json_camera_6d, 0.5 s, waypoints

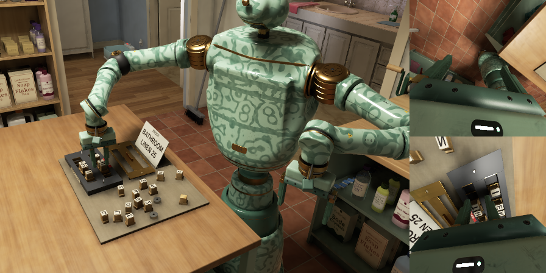R -363 90 1283, -5 87 49, -89 18 -42, 32. L 253 188 953, -4 87 49, -83 -31 47, 110. Base. Camera 799, 4 -87 -49
{"right": {"position": [-0.363, 0.090, 1.283], "rotation": [0.451, 0.454, -0.769, -0.891, 0.182, -0.415], "gripper": 0.032}, "left": {"position": [0.253, 0.188, 0.953], "rotation": [-0.562, 0.382, -0.734, -0.826, -0.306, 0.473], "gripper": 0.110}, "base": [0.000, 0.000, 0.000]}

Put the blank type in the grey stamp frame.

{"right": {"position": [-0.178, 0.135, 1.219], "rotation": [0.138, 0.490, -0.861, -0.989, 0.030, -0.142], "gripper": 0.032}, "left": {"position": [0.253, 0.188, 0.954], "rotation": [-0.562, 0.382, -0.734, -0.826, -0.306, 0.473], "gripper": 0.110}, "base": [0.000, 0.000, 0.000]}
